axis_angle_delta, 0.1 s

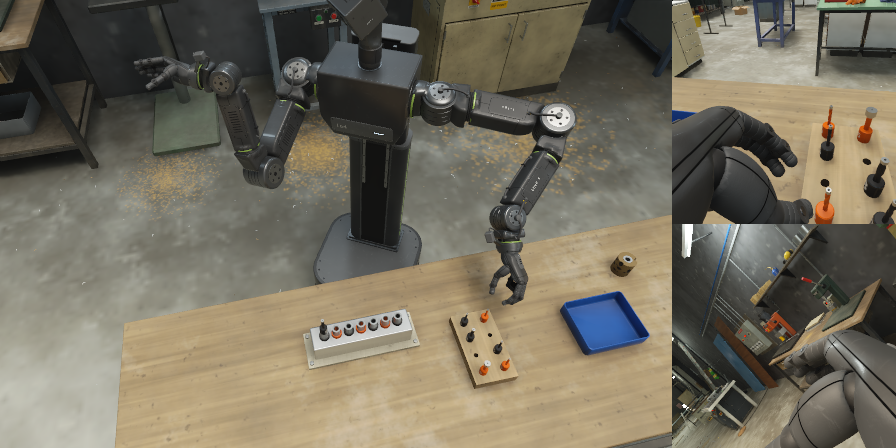R 388 -486 519, 75 -66 1, -66 -75 5, 81, tips 13 -10 103, 18 89 104, 3 90 105, -11 90 102, -24 88 86. L 485 489 116, 54 -29 -79, -47 -88 0, 28, tips 13 -19 104, 20 -59 105, 5 -60 105, -9 -34 55, -18 -33 50. Base. Camera 1183 329 1209, -57 -23 -79, -33 94 -4

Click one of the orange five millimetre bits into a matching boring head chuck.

right position: 0.0 0.0 0.0; rotation: 1.00 -0.02 -0.02 0.1
left position: 1.6 -0.9 -2.4; gripper: 2.8; thumb: 0.0 0.0 0.0; middle: 0.0 0.0 0.0; ring: 0.0 0.0 -0.1; little: 0.0 0.0 0.0
base: 0.0 0.0 0.0
